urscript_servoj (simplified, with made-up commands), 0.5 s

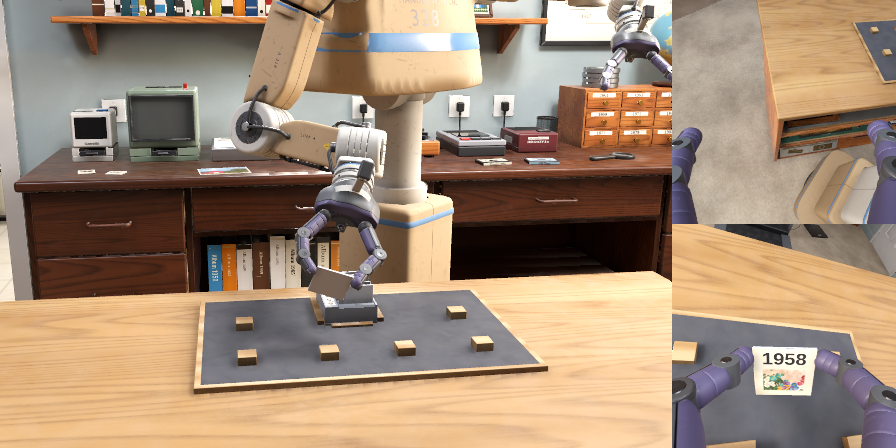R joints -18 16 -4 111 69 -48 73, 285 -562 947, 38 -73 -57, -73 -61 30, 46, tips 0 -31 146, 0 31 146. L joints 86 64 -86 122 -44 -2 -172, 429 187 1152, 40 -61 -68, -78 -62 10, 126, tips 0 75 146, 0 -74 147. Torso joints 650. Base. Camera 878 -1303 1256, -60 76 -25, 78 62 0
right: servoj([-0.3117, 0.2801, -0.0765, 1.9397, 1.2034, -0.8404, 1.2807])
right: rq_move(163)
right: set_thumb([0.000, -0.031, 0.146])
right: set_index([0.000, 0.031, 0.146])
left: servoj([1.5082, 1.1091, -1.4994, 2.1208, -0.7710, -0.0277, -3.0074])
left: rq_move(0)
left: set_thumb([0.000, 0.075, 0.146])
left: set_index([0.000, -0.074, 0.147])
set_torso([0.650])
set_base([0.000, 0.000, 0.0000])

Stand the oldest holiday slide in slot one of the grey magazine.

right: servoj([-0.6580, 0.1295, -0.3343, 1.9586, 1.1674, 0.0032, 1.6724])
right: rq_move(193)
right: set_thumb([0.000, -0.026, 0.145])
right: set_index([0.000, 0.024, 0.145])
left: servoj([1.5071, 1.1082, -1.5000, 2.1188, -0.7700, -0.0281, -3.0090])
set_base([0.000, 0.000, -0.0002])
